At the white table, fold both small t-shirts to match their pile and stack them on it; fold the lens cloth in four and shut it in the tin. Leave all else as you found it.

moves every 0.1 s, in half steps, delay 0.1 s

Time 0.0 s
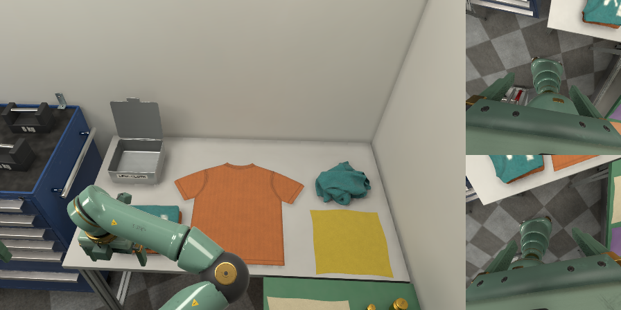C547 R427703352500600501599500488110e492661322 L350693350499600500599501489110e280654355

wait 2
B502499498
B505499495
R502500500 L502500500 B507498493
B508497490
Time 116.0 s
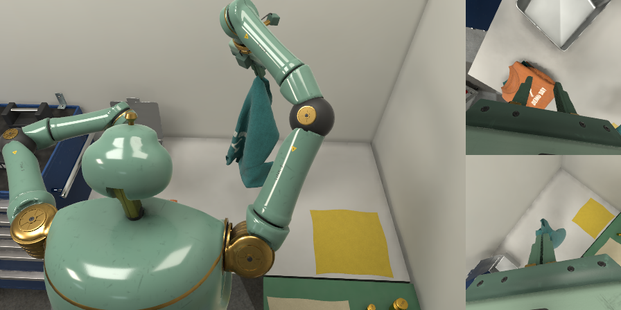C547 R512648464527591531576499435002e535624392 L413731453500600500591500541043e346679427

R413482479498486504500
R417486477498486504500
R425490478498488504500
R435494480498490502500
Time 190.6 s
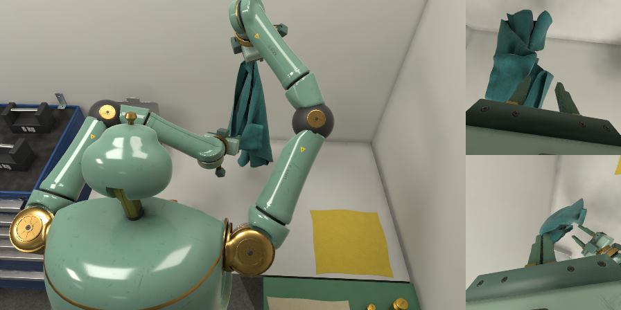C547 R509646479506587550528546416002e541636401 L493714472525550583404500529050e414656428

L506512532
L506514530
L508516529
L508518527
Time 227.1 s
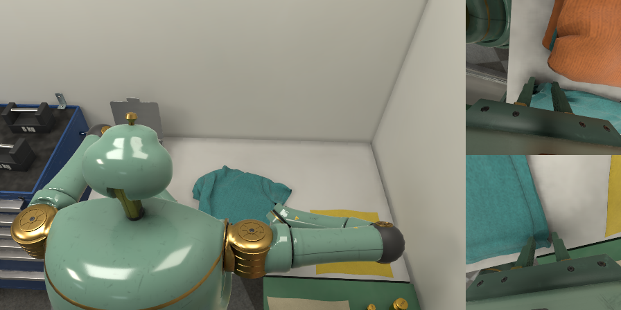C547 R532776393500600500599500489033e583689354 L460777402520598501495500600033e401682436

R502444508500502500500 L502442508e490452499
R505440522500508500500 L501440524502508500500e480442501
R510444541500516500500 L500444542502516502500
R515452555500524500500 L501452554502522504500
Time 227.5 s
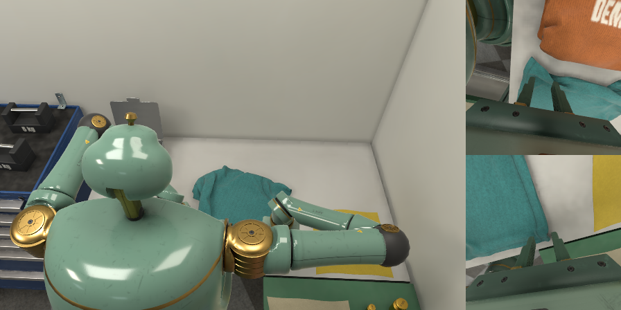C547 R533764398500600500598500483033e584686352 L460764407520598501501499600033e397670436

R516458561498530500500 L500458562502526504500
R518462565500532500500 L500464568502528504500
R516468565500530500500 L500468570502526504500
R518470567500530500500 L498472572502526504500
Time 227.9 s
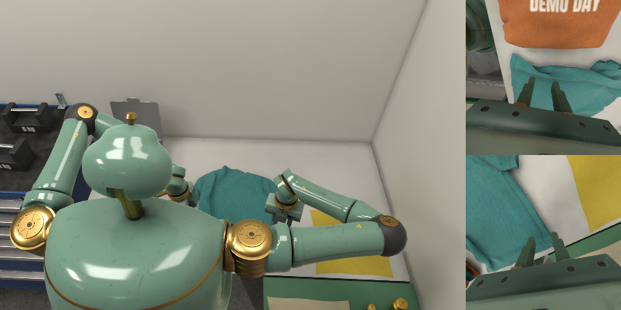C547 R537756412500600500592500461033e583685359 L460756421517599498520499598033e392663435

R518474567500530500500e491484546 L494474572502526504500
R516476569500530498500e491486546 L492476574502528504500
R516478567500528498500 L490478572504526504500
R516482565500528500500 L488482571504526504500
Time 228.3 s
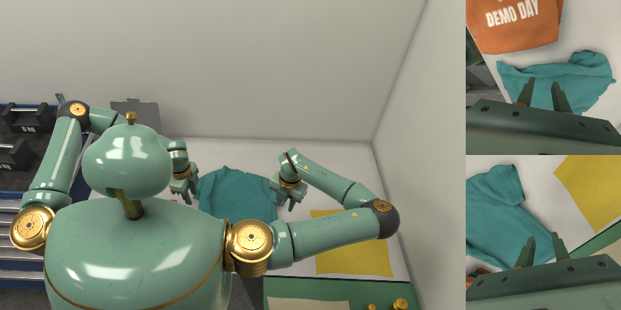C547 R540751427500600499581500441033e581683369 L459750437513599496539499592033e389661435

R516482567502528500500 L488484573502526504500
R516484567502528498500 L488486575502526504500
R516486565502528498500 L488488573504524504500
R514490563502526500500 L488490569504524504500
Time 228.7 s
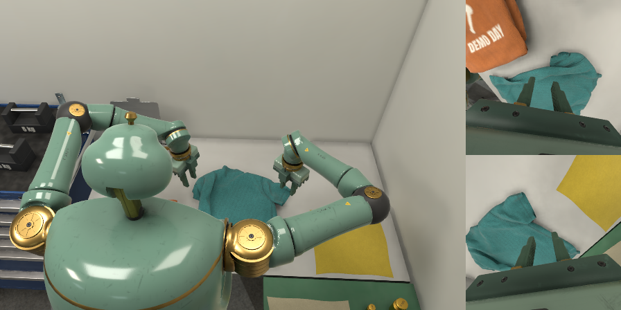C547 R544747442500600500566500425033e578682378 L457747453510599495555499583033e389663435

R513494555500522500500 L488494559502522504500
R509496543500518500500 L489496547502516502500
R506496528502512500500 L492498534502510502500
R503496512502506498500 L497498516
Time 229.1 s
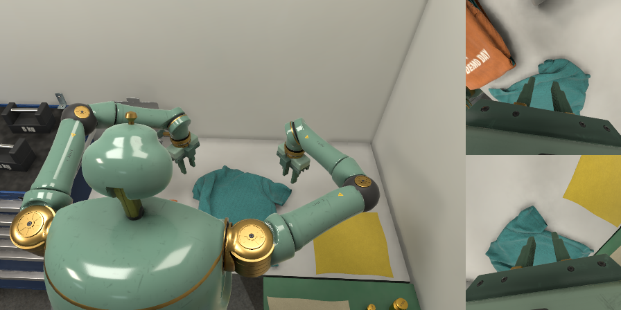C547 R546746451499600499556500417033e574682385 L454746464507600494565500576033e391665436

R502498504 L500498504502502500500
hold
hold
R498502498502498500500 L500502496502506502500
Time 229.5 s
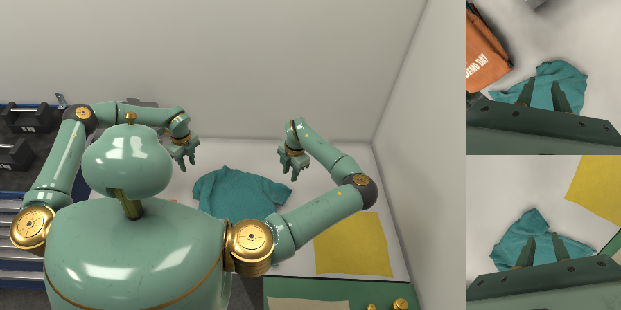C547 R546746452500600500555500416033e574682386 L454746464507600495566499575033e391665436

R498504500502496498500 L502504492504514502497
R496506502502494498500 L505506488506524502500
R492510502502492498500 L505508488506530502500
R492514502502490496500 L507512488506532504500
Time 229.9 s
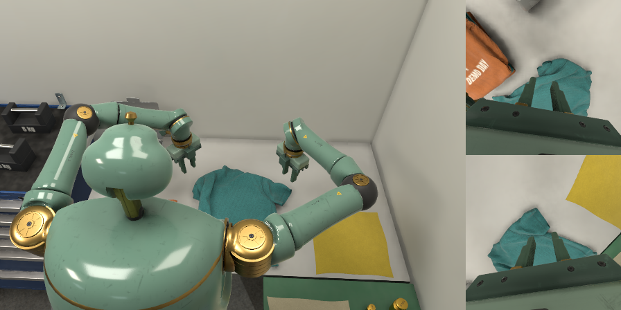C547 R545748452501600501559500419033e574683386 L455747462504600497577498563030e393665436

R494514502504490496500 L507514488508532504500
R496516502504492496500 L505516488508530504500
R494518502502492496500 L505516488508530502496
R494522502502490496500 L507520488508532502500
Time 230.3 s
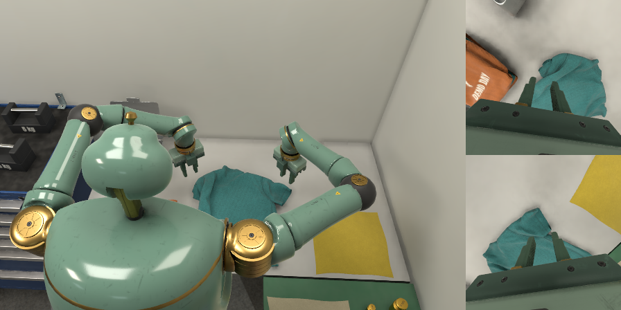C547 R544752453504600504564500423033e573684387 L457751460501600502590498543026e396665435

R494526502504490496500 L507526490508532504500
R496532504504492496500 L507532488508532504500
R496538504502492498500 L507538488508532504500
R496550506502492498500 L504548492506528502500
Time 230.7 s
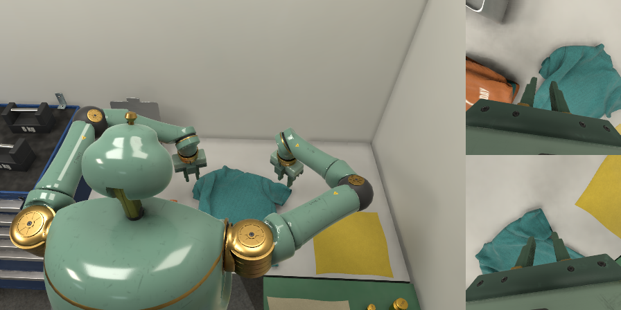C547 R543759454506600506569500428033e573687388 L458758458499600508598500520026e399668435

R498560506504494498500 L504558494504522502497
R500566506502496498500 L502566498504512502500
R502564506 L502564500502504500500
R504552504 L498552502
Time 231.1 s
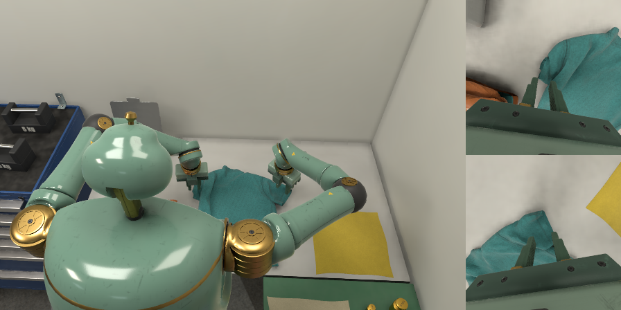C547 R543773455507599507571500430033e570693391 L459772458498599510600501510023e403676436

R502538502 L498538502
R502520500 L498520502
hold
hold
